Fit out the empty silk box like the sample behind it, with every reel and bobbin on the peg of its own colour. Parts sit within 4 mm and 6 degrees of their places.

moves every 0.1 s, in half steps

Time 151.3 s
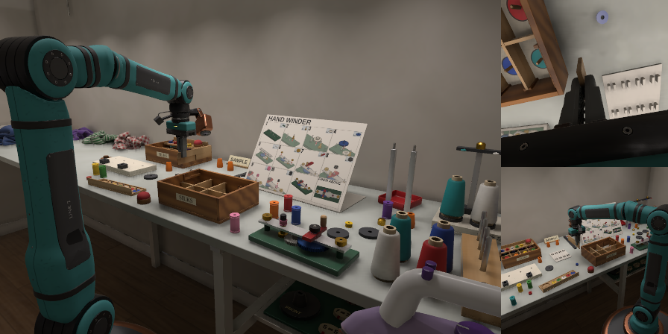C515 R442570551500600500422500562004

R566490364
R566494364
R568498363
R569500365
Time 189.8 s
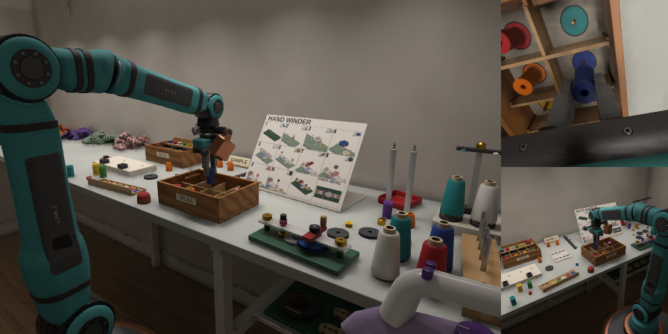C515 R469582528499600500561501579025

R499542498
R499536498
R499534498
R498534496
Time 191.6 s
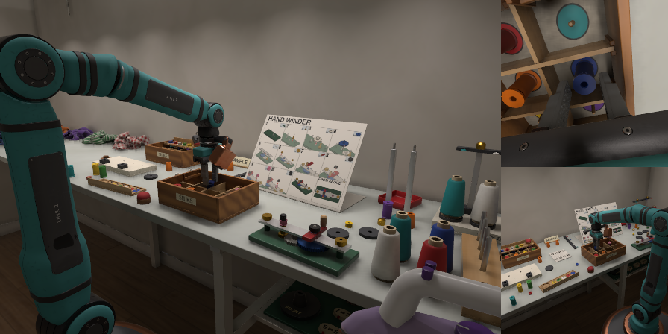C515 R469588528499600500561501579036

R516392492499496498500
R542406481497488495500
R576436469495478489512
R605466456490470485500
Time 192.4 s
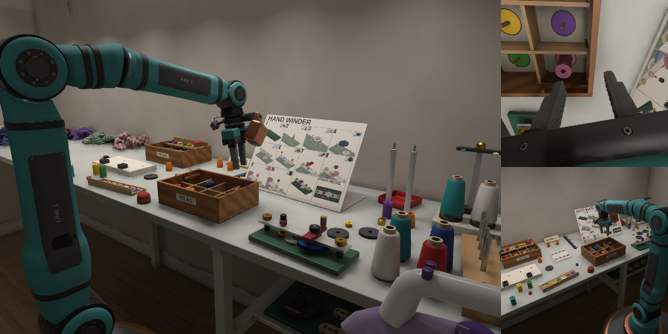C515 R498571516514599495537500593048

R645498445492460475500
R643498446494460474500
R644498448496460475500
R643496446496460475500
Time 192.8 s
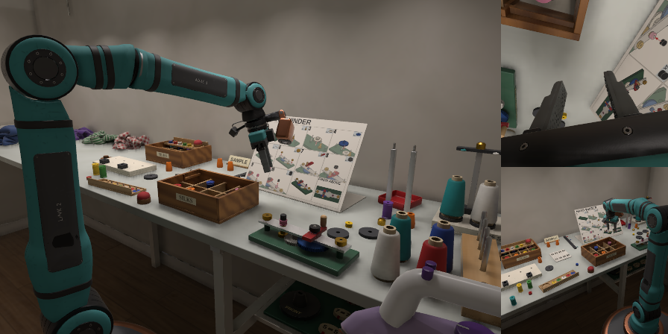C515 R521571508528596496515500599048

R644496448498460474500
R644496448498460474500
R645496450500460473500
R643496451502460472500
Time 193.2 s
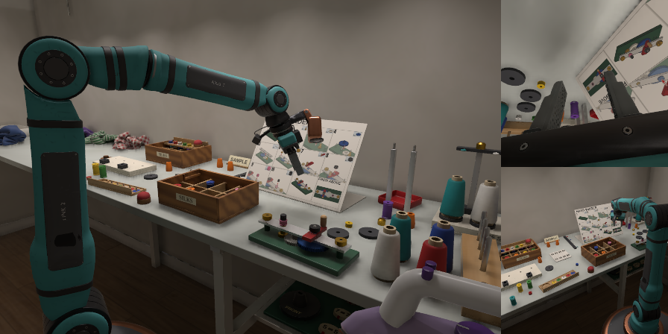C515 R544571500540592503493500600048

R643496451504460473500
R641496451504460473500
R641498451505460475500
R641502451507460474500
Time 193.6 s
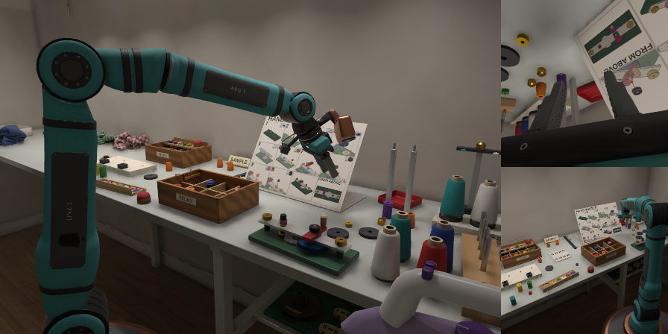C515 R567570492550585516471500596048

R639508452508460476500
R638516453511462477500
R634526455511462477500
R629540458512464479500
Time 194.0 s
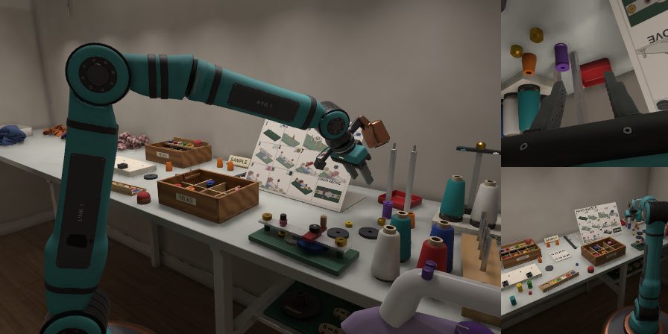C515 R589574485554578532450499587048

R609548463511470481500
R576552473509478487500
R544542485
R517524494502494495500
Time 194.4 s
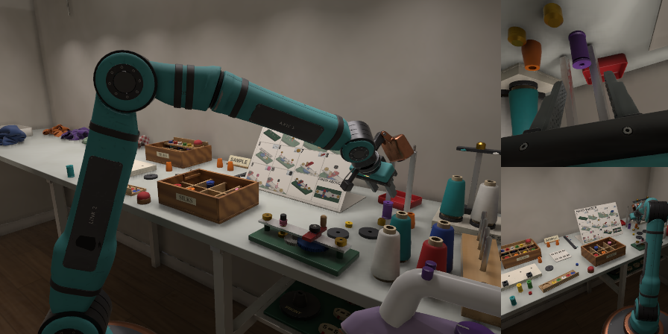C515 R602582481555572542440499580048

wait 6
R496496502
hold
hold
R504510507
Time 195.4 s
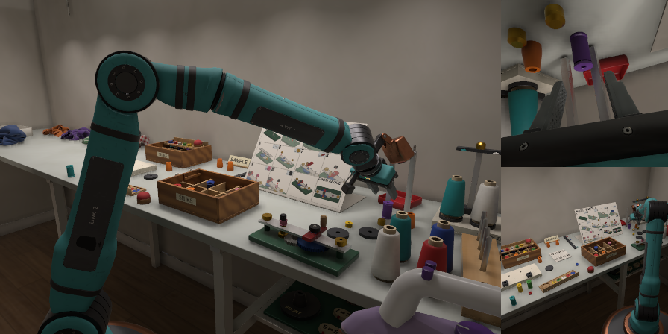C515 R602582481556572542440500580048

R510524511
R517538516
R518544518
R517538516
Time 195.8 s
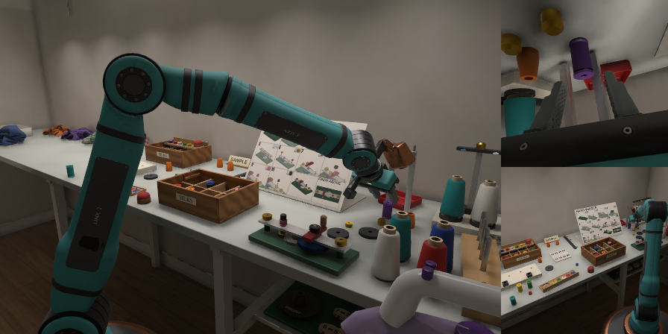C515 R605588483555572542440500580048

R513530513
R509520509
R505514506
hold
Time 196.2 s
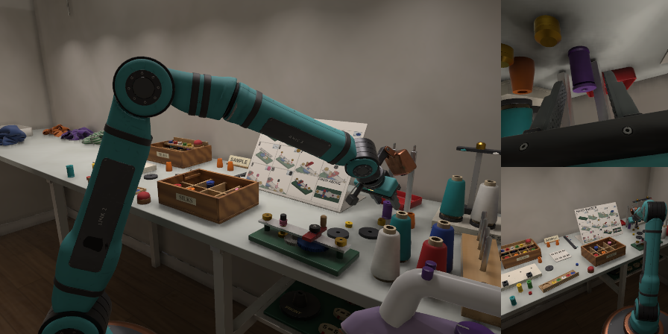C515 R607592484555572542440500580048

hold
hold
R497496499500500500460
R498496501500500500460
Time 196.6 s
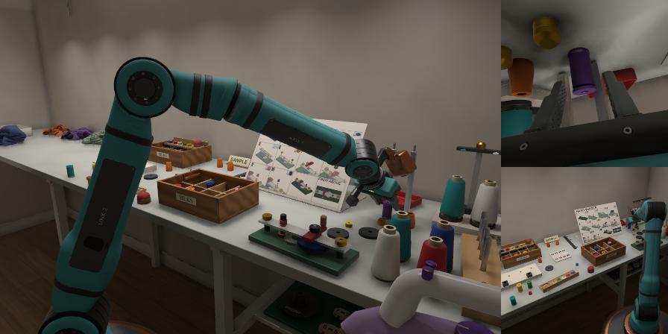C515 R607593484556572542440500580048

R498496501500500500460
R498498501500500500473
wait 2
R489486496
R479468488
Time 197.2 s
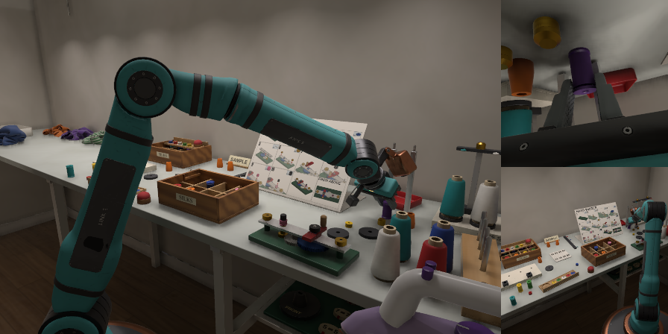C515 R607593484555572542440500580027

R460444482
R437426478500496500500
R419422482500486500500
R407424489500472500500
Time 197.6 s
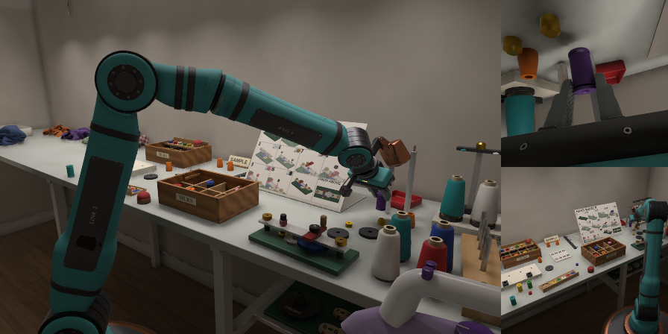C515 R599583481555572543438500579027

R399430499500460500500
R393438509500452500500
R386446517500448500500
R382452523500446500500
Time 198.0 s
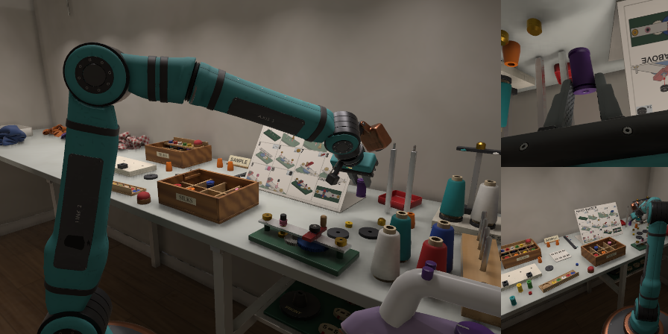C515 R585574481545572553424500565027

R380458529501446502500
R378464534501446502500
R378470539501446502500
R378474541501446502500
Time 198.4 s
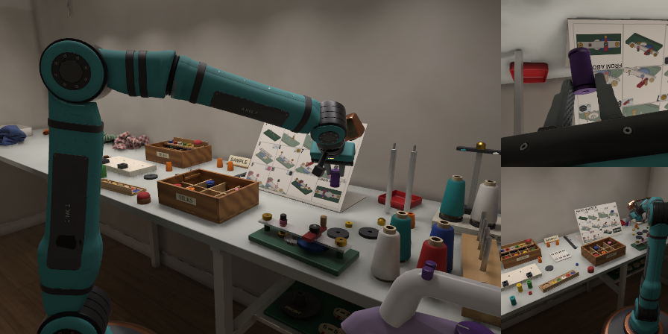C515 R564567487526572565407500537027

R377478544501446502500
R378482546501448502500
R378486546500448500500
R378488548500446500500
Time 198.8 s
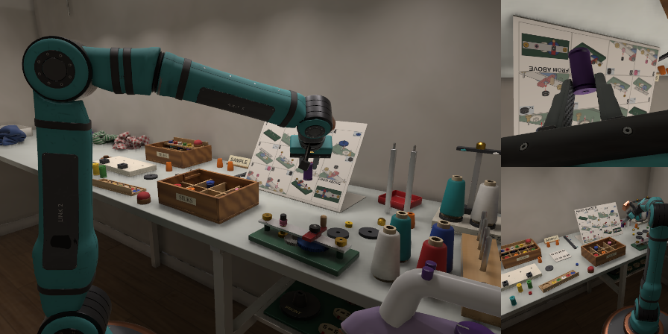C515 R544564494506572569400500509027

R378492548500446500500
R379496549499446503500
R379500549499446503500
R379502549499446503500
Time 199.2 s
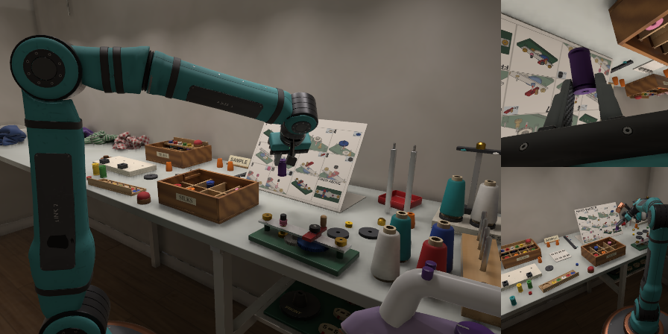C515 R525564502486572568402500480027

R381504549501446502500
R380504547501446502500
R382508546501446502500
R382510546501446502500
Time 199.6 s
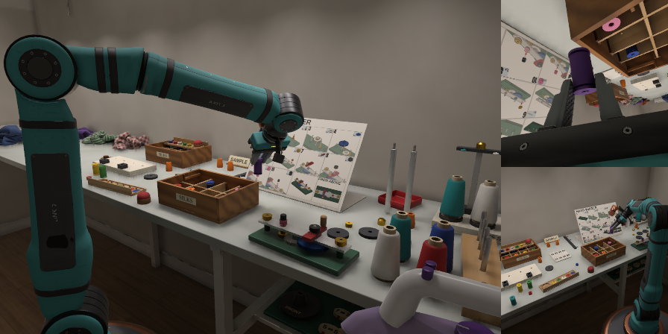C515 R509564509469572562411500455027

R383512543500448500500
R382514541500448500500
R394514533500452500500
R411512524501460502500
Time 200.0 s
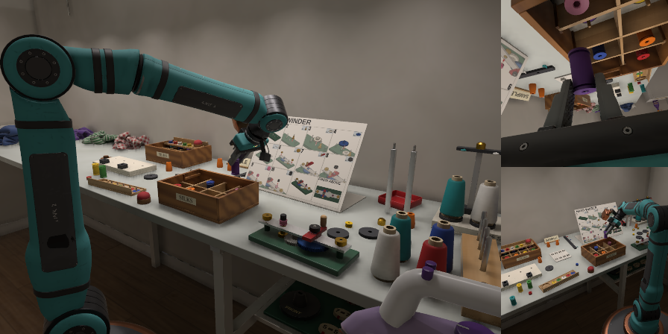C515 R488567516451572549429500429027

R438508515501472502500
hold
hold
hold
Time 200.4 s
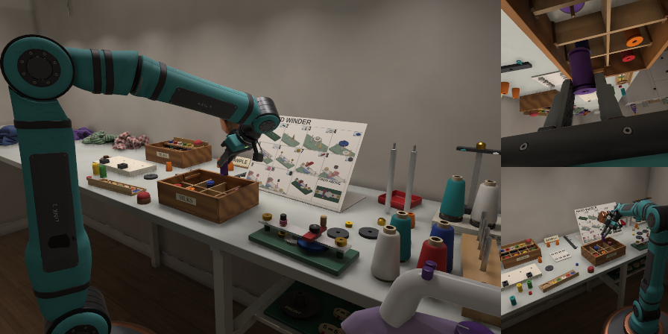C515 R481568518445572543438500421027

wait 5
R499498498
hold
hold
R499516498
R499536498
R499556498
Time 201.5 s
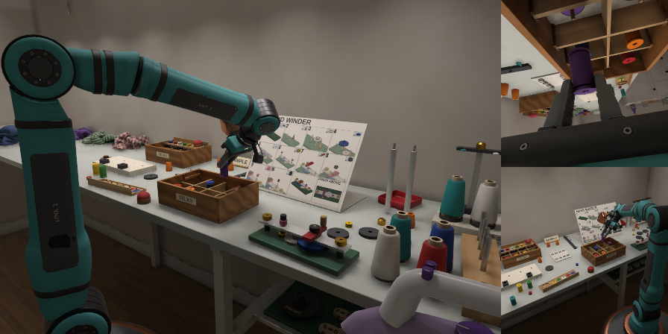C515 R481570518445572543439500421027

R499564498
R499560498
R499552498
R499542498
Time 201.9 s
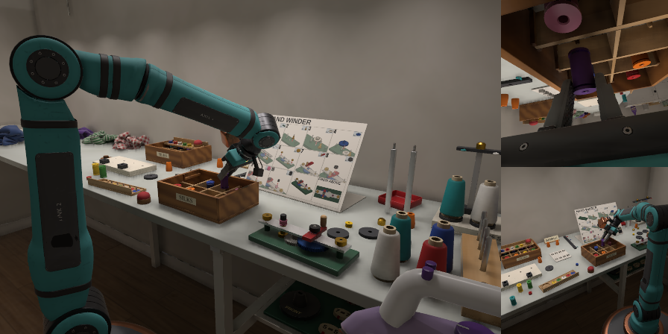C515 R481580518445572543439500421027

R497536499
R497534499
R497534499
R499532498
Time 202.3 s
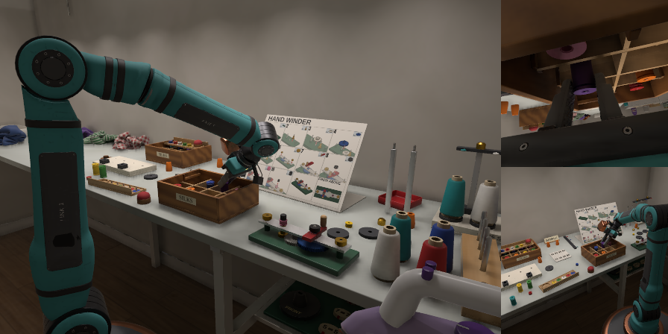C515 R481586518445572543439500421027

R499524498
R499514498
hold
hold
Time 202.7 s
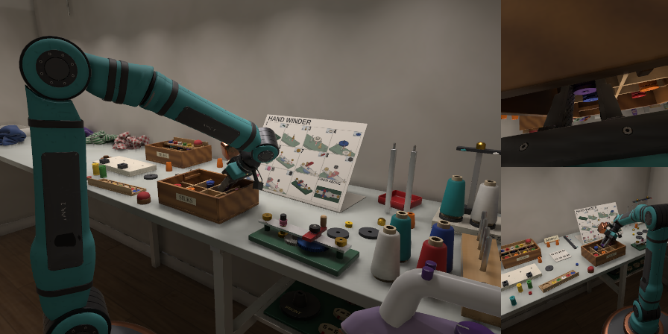C515 R481590518445572543439500421027

hold
R500500500500500500510
hold
hold
R497498499
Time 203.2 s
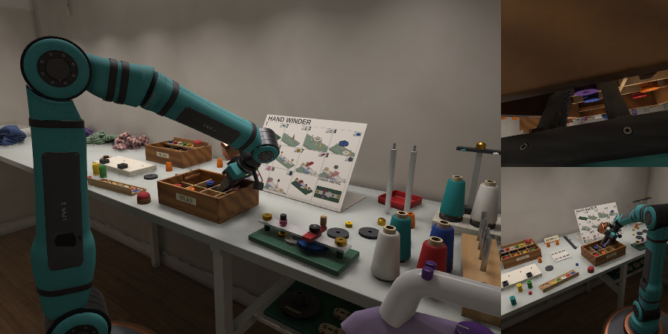C515 R481590518445572543439500421037

R497484499
R497464499
R497434499
R494408501
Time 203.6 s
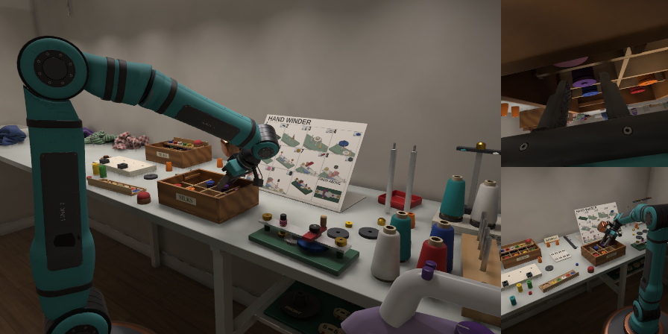C515 R481586518445572543439500421037

R479402511
R453418526
R423448543500500500512
R401472557
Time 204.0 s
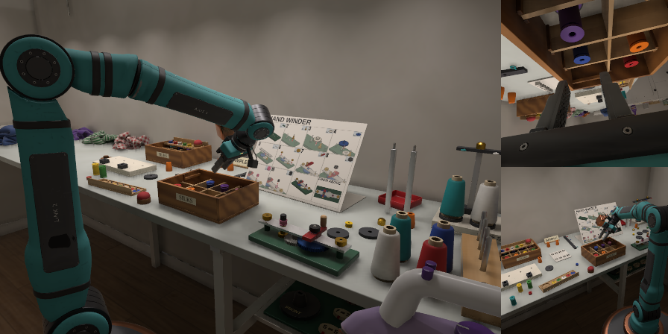C515 R475573521445572543439500421048

R385488565
R378494568
R376498569
R376498569
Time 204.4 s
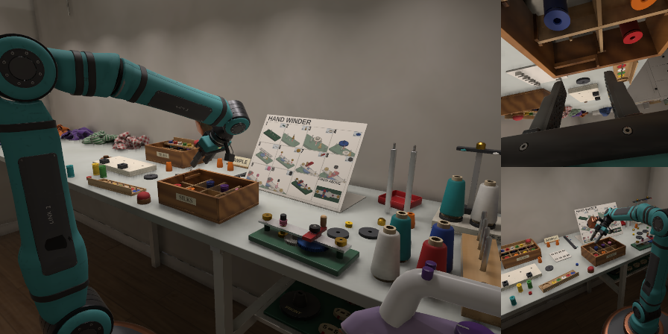C515 R457571532445572542439500421049

R376498569499500498500
R376500569496500496500
R376500569493500490500
R378502568490500485500
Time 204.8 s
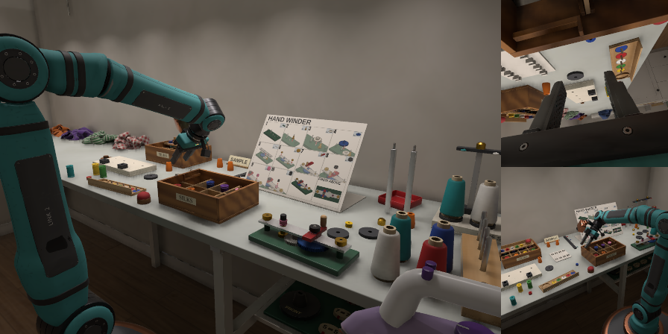C515 R437572544447574540439499421049

R379502567487500479500
R381502566485500479500
R381502566485502479500
R379502567485502479500
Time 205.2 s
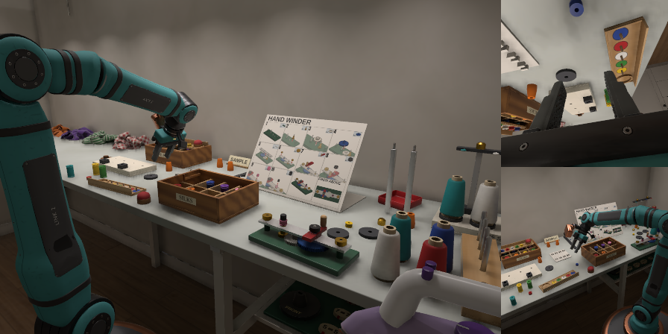C515 R418572555456583534439500421049

R379502567485500479500
R379502567484500477500
R379500567485500479500
R379502567485500479500
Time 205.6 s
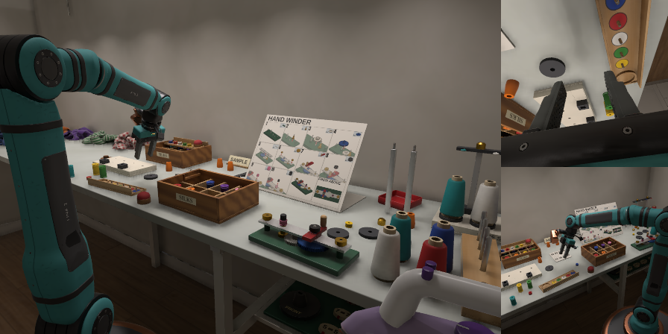C515 R399573566467591525438500421049

R381500566485500479500
R381502566483500479500
R382504564483500479500
R380506565483500479500
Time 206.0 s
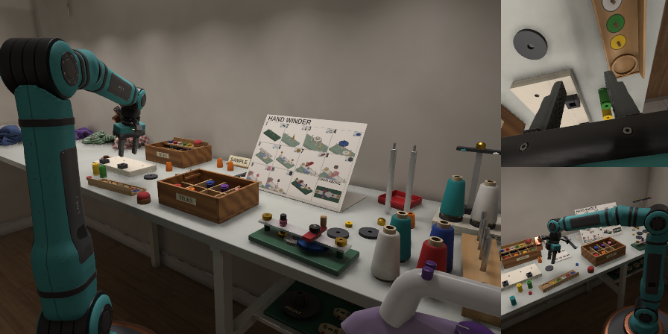C515 R380573577479596516438500421049

R382510564485500479500
R382514564485500479500
R384522563485500479500
R387530561485500479500
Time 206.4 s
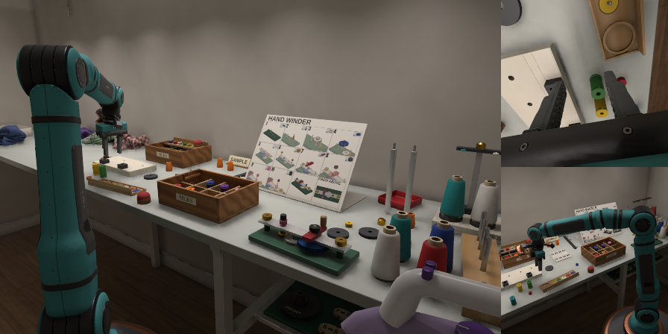C515 R361576588491599507438500421049

R404536553487500482500
R428540539489500487500
R455532522
R478518509
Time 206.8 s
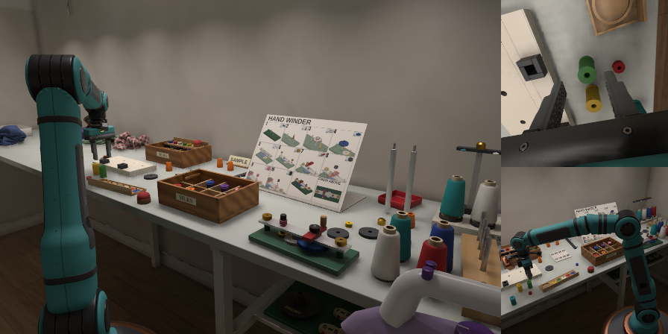C515 R348582596500600500438500421049

hold
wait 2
R499498498
hold
R499506498
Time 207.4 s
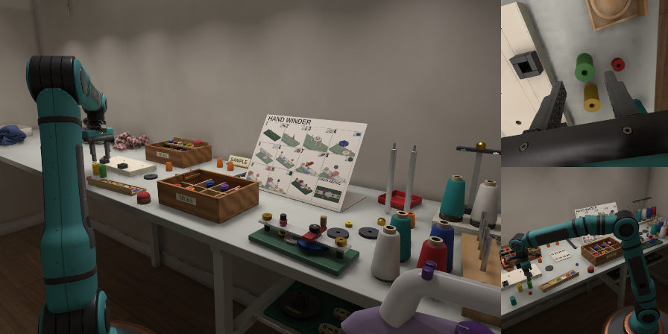C515 R347584596499600500438500421049

R500522496
R500538496
R500548496
R500548496
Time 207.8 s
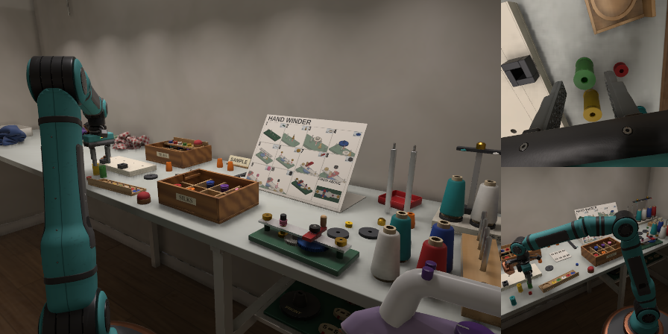C515 R347590596499600500438500421049

R500542496
R501530497
R499518498
R499510498
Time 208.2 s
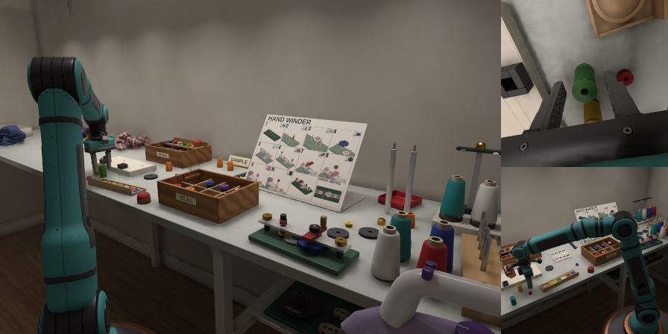C515 R347595596499600500438500421049

hold
hold
hold
R499498498500500500460
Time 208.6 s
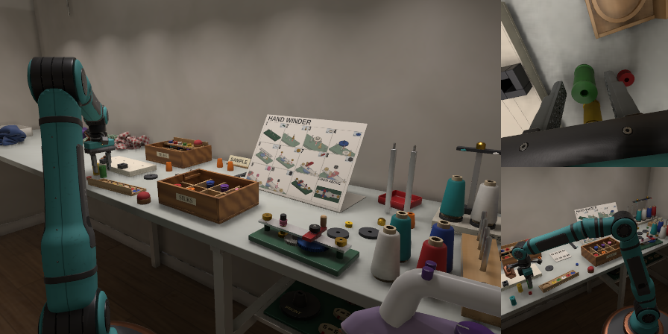C515 R347596596499600500438500421045

R499498498500500500460
R499498498500500500466
hold
R502484495
R505460493
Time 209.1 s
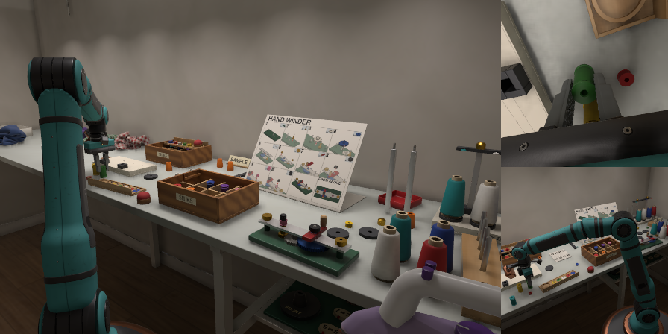C515 R347595596499600500438499421025

R521432480
R542408463
R568402444
R588406429
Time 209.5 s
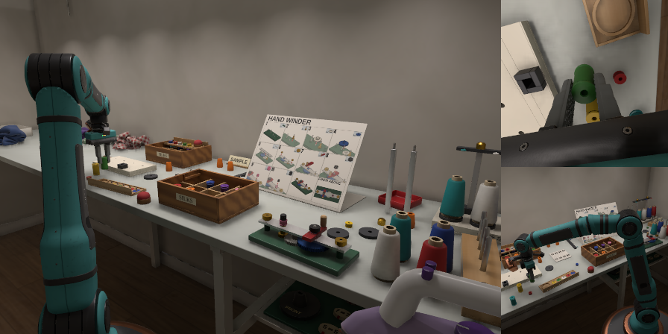C515 R351586593499600500438499421025

R600424418
R608438412499500498500
R611452409
R614462407
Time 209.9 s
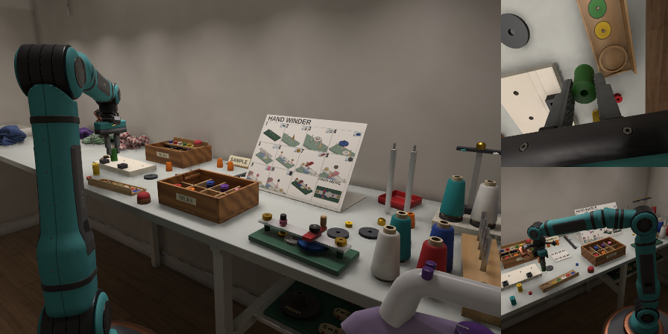C515 R369573578499600500438499421025

R616472406
R616482406
R616488406
R617494403
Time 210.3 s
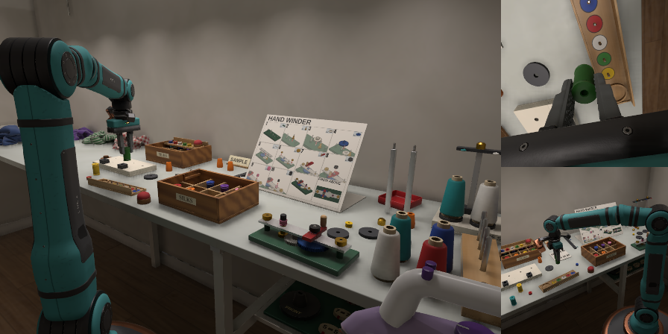C515 R388569563499600500438499421025

R617496403
R619498402
R618498405
R620498404
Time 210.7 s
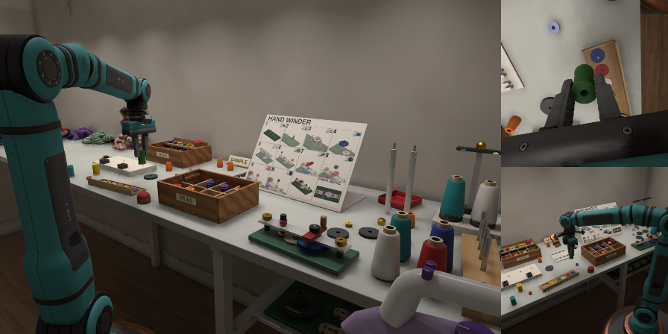C515 R404569550499600500438499421025

R618498405
R620498404
R620498404
R620498404
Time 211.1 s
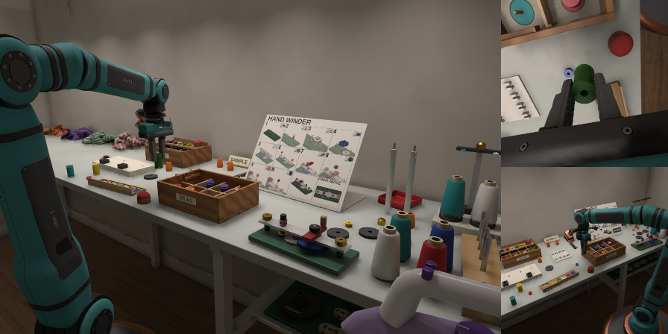C515 R426569533499600500438499421025

R618498405
R618498405
R620500404
R620500404
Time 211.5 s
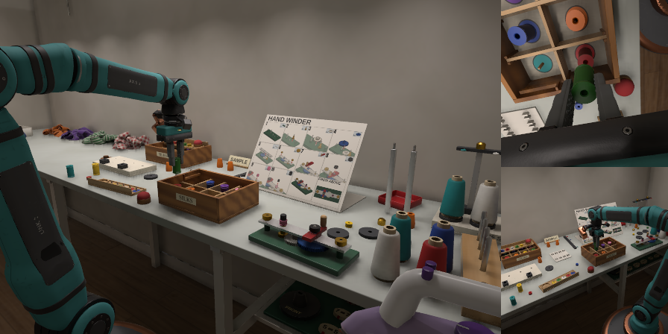C515 R442569520499600500438499421025

R620500404
R620500404
R618502405
R619504407
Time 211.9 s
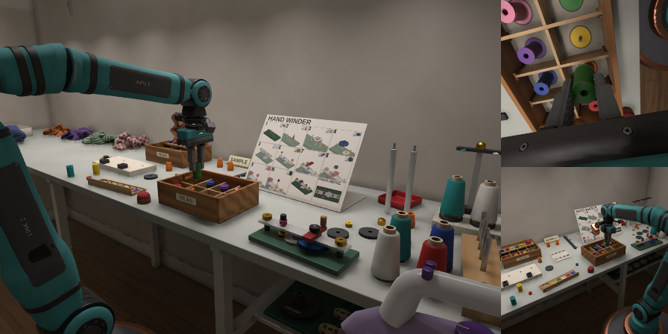C515 R464569502499600501438500421025

R607506415
R588508431
R561508452
R533504472
